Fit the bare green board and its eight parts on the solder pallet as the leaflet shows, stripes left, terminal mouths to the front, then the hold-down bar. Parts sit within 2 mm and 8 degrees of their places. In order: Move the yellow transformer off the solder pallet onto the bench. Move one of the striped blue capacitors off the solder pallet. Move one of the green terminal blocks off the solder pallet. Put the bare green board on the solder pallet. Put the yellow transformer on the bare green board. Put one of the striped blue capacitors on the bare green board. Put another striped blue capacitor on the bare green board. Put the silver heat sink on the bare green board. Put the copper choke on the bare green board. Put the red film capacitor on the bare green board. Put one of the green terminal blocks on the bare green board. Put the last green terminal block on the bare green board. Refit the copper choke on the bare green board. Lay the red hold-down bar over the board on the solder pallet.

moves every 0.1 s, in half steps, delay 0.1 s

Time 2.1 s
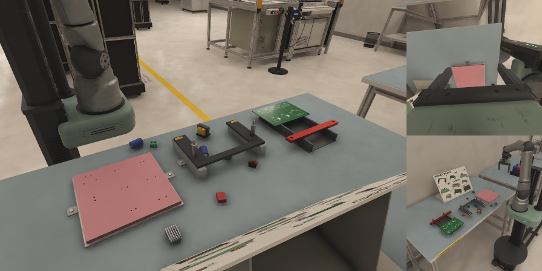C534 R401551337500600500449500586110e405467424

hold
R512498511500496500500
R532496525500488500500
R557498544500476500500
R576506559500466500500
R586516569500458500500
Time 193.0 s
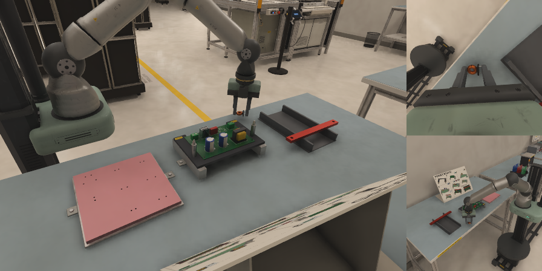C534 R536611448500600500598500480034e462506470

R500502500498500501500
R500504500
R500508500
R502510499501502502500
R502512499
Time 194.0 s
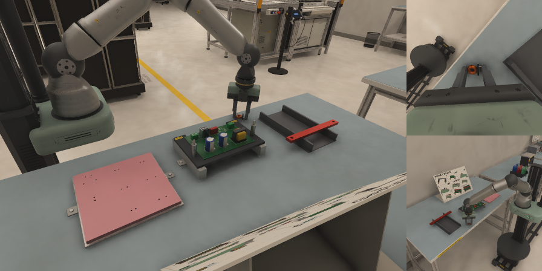C534 R536615448499600500598501480034e463508471

hold
R500500500
hold
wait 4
R500500500500500500514
hold
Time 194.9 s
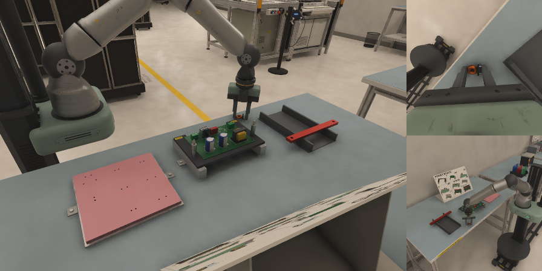C534 R536615448499600500598501480034e463508471

hold
R500484500
R500460500
R497452499494490500500
R495464497484474503500
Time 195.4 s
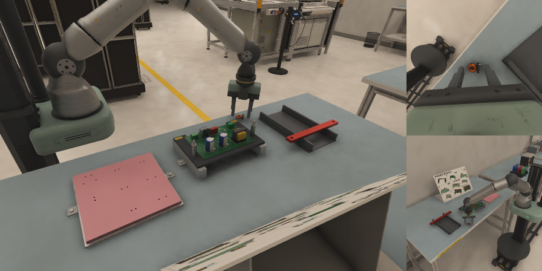C534 R536611448499600500598501480048e462506470

R494480496475460502500
R494490494468446498496
R496494493463440495500
R498496494464440493500
R500496494465440489500
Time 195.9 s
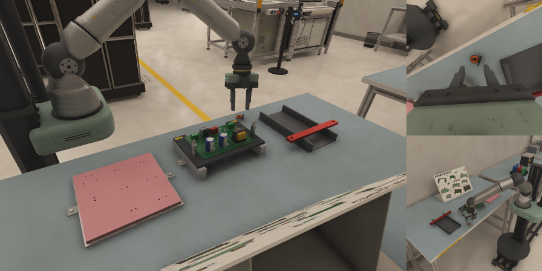C534 R535605446505597476598500520044e455504478

R501494496465440484500
R502496499468440479500
R504496501471440476500
R505494503474440473500
R506494504478440471500
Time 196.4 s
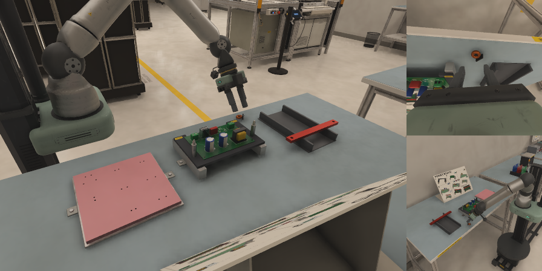C534 R535604446540583460571500570044e443501489

R504496507482442470500
R504496507486446471500
R503496508492458475500
R502498506496470480500
R499500504498482488500
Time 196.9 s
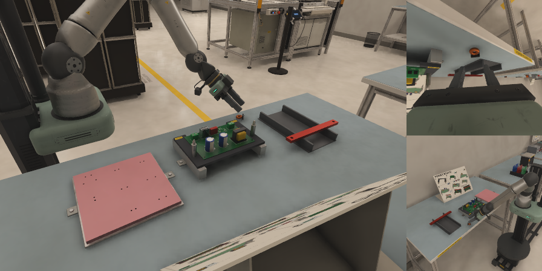C534 R536603447575562478528500596044e439500491

hold
hold
hold
hold
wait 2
R502524499
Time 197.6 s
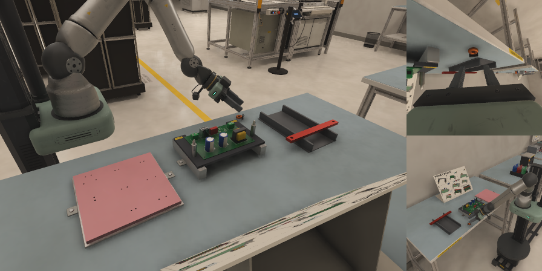C534 R536603448580558484520500598044e440501491

R504546501498502501500
R504548501
R500534500500500500500
R499520498
hold
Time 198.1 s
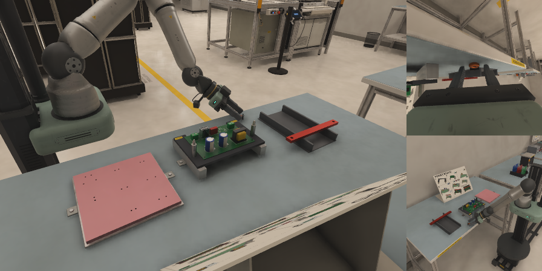C534 R537612448579558483521501598044e444508494

hold
R500500500500500500475
R500500500
hold
hold
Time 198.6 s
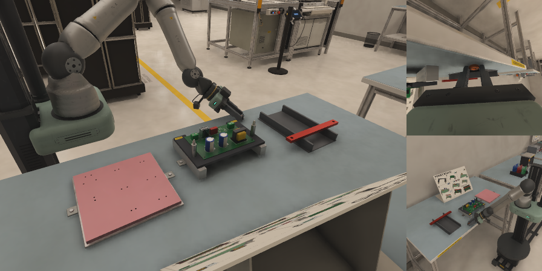C534 R537613448579558483521501598025e445509495

R500496500
R500476500
R500454500
R498454501
R500464500
R500480500
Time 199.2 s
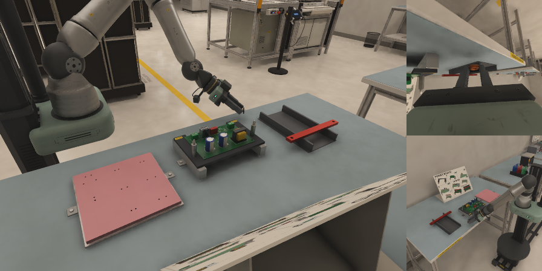C534 R537605448579558483520501598025e441503492

hold
hold
hold
R491486480502502506500
R479472456504506513500
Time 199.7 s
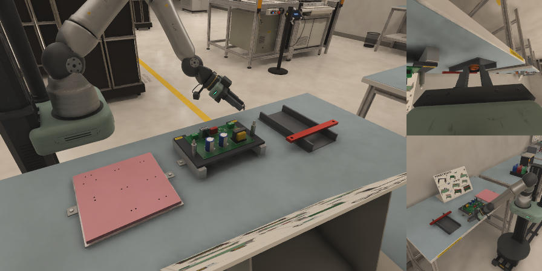C534 R537602447579559483521501598025e440501491

R464462428506512523500
R453462414508516531500
R453466414511516532500
R457472421510516530500
R461476427510514530500
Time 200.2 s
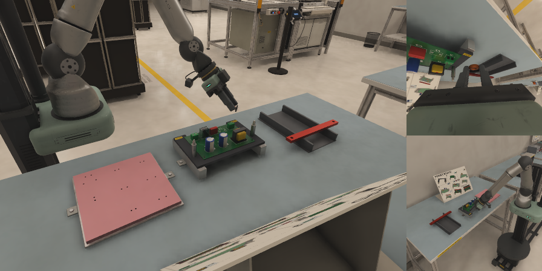C534 R526593427560577479532500595025e436481464

R462478428511514528500
R460478429511514528500e478478406
R458480432514514529500
R450484420518518534500
R443482403522522541500
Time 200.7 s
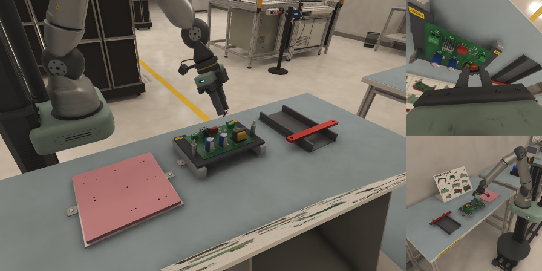C534 R514587408534592482545500589025e430472436

R439484398527524544500
R438488396529524543500
R436494397531524542500
R437500399533526542500
R439506398535526541500
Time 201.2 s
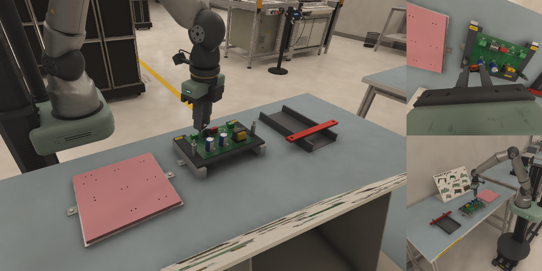C534 R497584380494600506564500577025e435476419

R440512400536526539500
R443524405539526536500
R447538410540524533500
R453556421537522530500
R460568437532520525500
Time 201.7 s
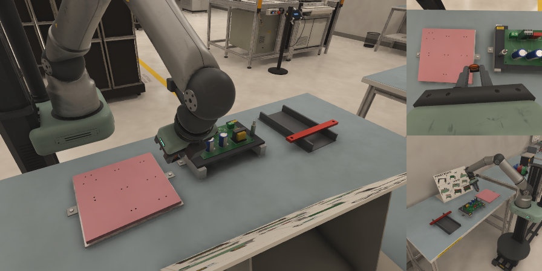C534 R482590354468584544580499559025e450495393

R474568458523514518500
R486558477514508510500
R494542489508504504500
R498528494
R499514498
